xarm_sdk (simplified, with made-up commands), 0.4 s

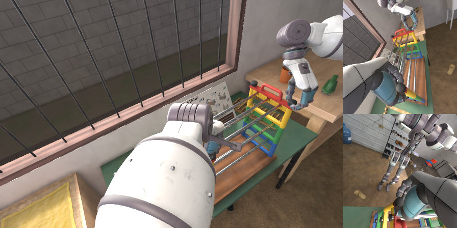R 622 -209 417, 8 -3 -100, -91 41 -9, 27, tips 21 33 153, 33 81 155, 9 82 154. L 624 213 417, -5 8 -100, -55 83 9, 27, tips 21 -34 153, 34 -81 155, 9 -81 155. Base. Camera 364 445 918, 68 -31 -67, -51 -85 -13
right.set_servo_cartesian([622.3, -209.0, 416.6, -175.0, 0.5, -114.2])
right.set_gripper_position(196)
right.move_thumb(21.1, 33.3, 153.3)
right.move_index(33.5, 80.5, 154.6)
right.move_middle(8.7, 81.6, 154.1)
left.set_servo_cartesian([624.0, 212.7, 416.7, 174.8, 0.3, -146.6])
left.set_gripper_position(191)
left.move_thumb(21.1, -33.6, 153.5)
left.move_index(34.2, -80.9, 155.0)
left.move_middle(8.6, -80.6, 154.6)
base.move(0.0, 0.0, 0.0)

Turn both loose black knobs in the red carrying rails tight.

right.set_servo_cartesian([622.2, -209.1, 415.6, -175.1, 0.2, -118.8])
right.set_gripper_position(80)
right.move_thumb(22.2, 38.8, 152.2)
right.move_index(33.7, 77.3, 154.8)
right.move_middle(8.8, 79.8, 153.3)
left.set_servo_cartesian([624.6, 212.3, 415.4, 174.8, 0.3, -150.8])
left.set_gripper_position(172)
left.move_thumb(21.4, -31.8, 153.3)
left.move_index(33.1, -80.9, 155.0)
left.move_middle(8.6, -72.6, 154.7)
base.move(-0.1, -0.1, 0.0)
